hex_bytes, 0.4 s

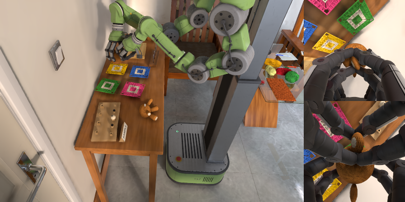R -182 660 1013, -7 92 -40, -67 -34 -66, 46, tips 19 -30 145, 18 32 145, -18 32 145, -18 -30 145. L -151 631 992, -56 79 26, -73 -33 -60, 0, tips 18 3 145, 18 -6 146, -18 -4 146, -18 9 147. Base. Camera 1643, 1 70 72, 100 -2 0

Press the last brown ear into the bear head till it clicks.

800800800800800800C7380080080080080080080080080080080080085A7FF7A27F284B7F5FFF7FE7E37D78008197C08008137E78007ED7C3800800800
